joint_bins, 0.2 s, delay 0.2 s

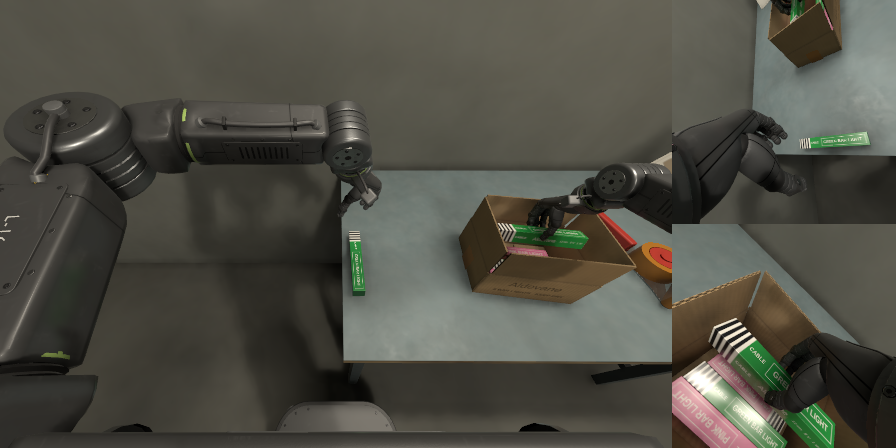R joints 84 74 -98 74 94 -55 1, 516 -506 158, -27 4 -96, 96 -1 -27, 28, tips 14 16 105, 18 57 106, 3 56 105, -11 54 102, -23 52 92. L joints 100 17 -97 99 78 -70 29, 491 -40 266, 1 32 -95, -59 77 25, 56, tips 12 -5 105, 17 -73 106, 4 -74 105, -11 -74 102, -23 -75 91. Torso joints 739. Base. Head 0 50. Camera 132 -3 644, 64 0 -77, 0 -100 0

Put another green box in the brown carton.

117 123 128 121 132 138 124 42 128 128 128 128 128 128 128 128 128 128 128 128 128 128 128 128 128 128 128 128 128 128 177 128 128 128 128 128 128 128 128 128 128 128 128 128 128 128 129 128 128 128 128 128
